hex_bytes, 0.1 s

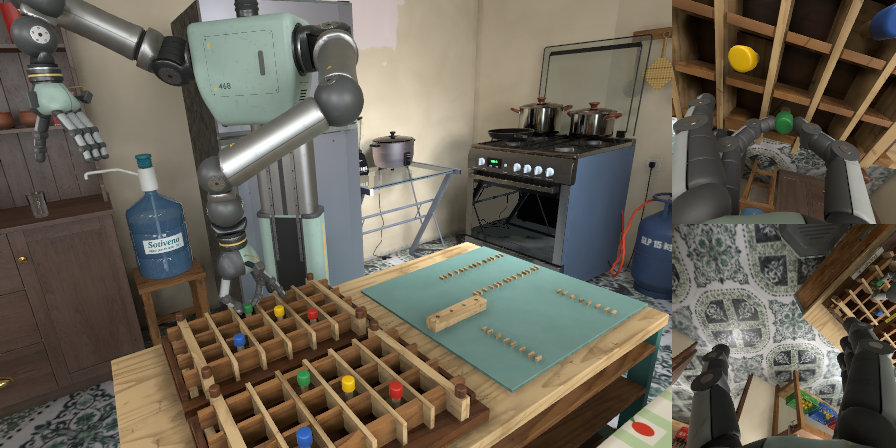R -591 101 887, 0 100 0, 97 0 -23, 126, tips 0 -75 145, 23 74 147, 0 74 147, -23 74 147. L -234 458 828, 5 100 4, -75 6 -66, 15, tips 0 17 144, 23 -82 144, 0 -15 146, -23 -78 145. Base. Camera 542, -2 32 95, 100 6 0

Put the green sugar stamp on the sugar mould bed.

800800800800800800000800800800800800800800800800800800800800800800800800800FFA8008008008008008008007FD80F800800800800800800
